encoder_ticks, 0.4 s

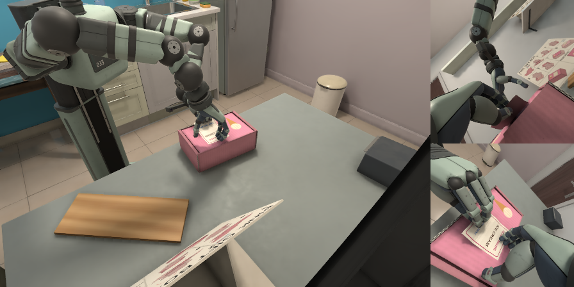R joints 118 18 51 79 45 -22 -65, 573 -118 920, -20 -22 -96, 72 63 -29, 59, tips 12 3 104, 18 74 106, 4 75 106, -11 76 102. L joints 82 21 45 103 -66 32 -115, 530 -58 919, 66 -56 -50, -38 33 -86, 0, tips 14 -34 104, 18 -47 105, 4 -47 105, -11 -44 102. Torso joints 690. Base. Camera 833 -638 1379, -31 69 -65, 92 39 -3
3387,2257,2623,2943,2562,1794,1307,59,12,3,104,18,74,106,4,75,106,-11,76,102,2983,2289,2557,3216,1297,2416,739,0,14,-34,104,18,-47,105,4,-47,105,-11,-44,102,690,0,0,2048

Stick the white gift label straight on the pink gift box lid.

3380,2250,2618,2937,2566,1789,1306,64,12,3,104,19,81,105,4,77,105,-11,77,102,2983,2289,2557,3215,1299,2416,741,22,12,-19,104,18,-55,105,4,-54,105,-11,-54,102,690,0,0,2048
